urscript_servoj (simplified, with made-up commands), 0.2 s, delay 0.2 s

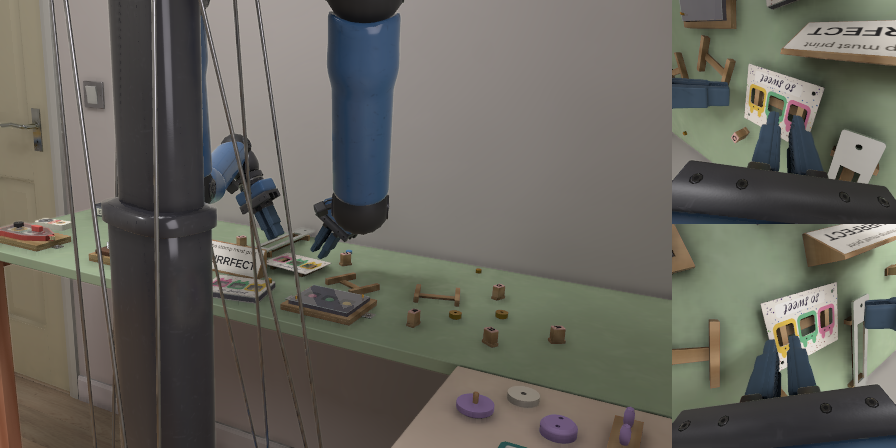R joints -36 14 82 28 -80 27, 422 165 64, -7 52 -85, -12 84 53, 14. L joints 33 1 102 32 -114 -15, 398 294 82, 7 -54 -84, -11 83 -54, 14. Torso joints 738. Base. Camera -683 -836 516, 73 63 -25, 66 -75 3
right: servoj([-0.6356, 0.2468, 1.4236, 0.4902, -1.4031, 0.4798])
right: rq_move(218)
left: servoj([0.5799, 0.0121, 1.7724, 0.5657, -1.9869, -0.2639])
left: rq_move(217)
set_torso([0.738])
set_base([0.000, 0.000, 0.0000])

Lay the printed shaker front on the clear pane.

right: servoj([-0.6424, 0.2670, 1.3943, 0.4843, -1.3905, 0.4839])
left: servoj([0.5935, 0.0562, 1.6700, 0.5300, -1.9408, -0.3209])
set_base([0.000, 0.000, -0.0001])
